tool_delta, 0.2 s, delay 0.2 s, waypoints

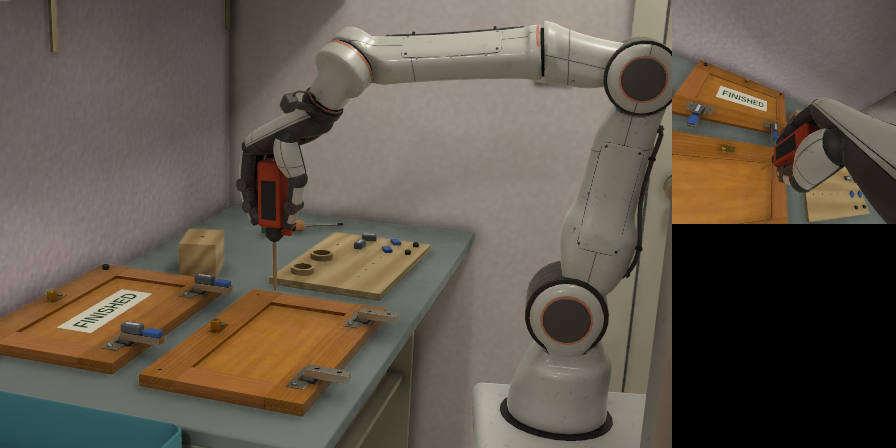R -92 398 1497, -1 100 -1, -75 0 66, 35, tips 8 40 175, 31 93 178, 7 101 179, -18 90 173, -39 93 155. Camera 1391, 1 26 96, 100 -3 0

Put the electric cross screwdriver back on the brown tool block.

R447585491498500492485t506534489i498481494m499484495r500501500l500500500
